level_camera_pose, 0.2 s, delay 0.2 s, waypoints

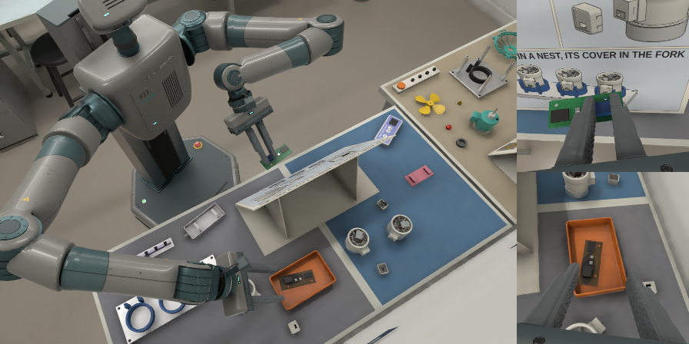R 3 900 180, 62 77 14, 21 0 -98, 60. L -5 891 544, 38 79 -48, -78 0 -62, 19. Base. Camera 1029, -4 87 48, 100 4 0
R501725295562577514521500402060 L499723386538579452422500438019 B500500500

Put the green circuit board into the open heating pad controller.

R501725295562578513521500402060 L474729369538578451422500438000
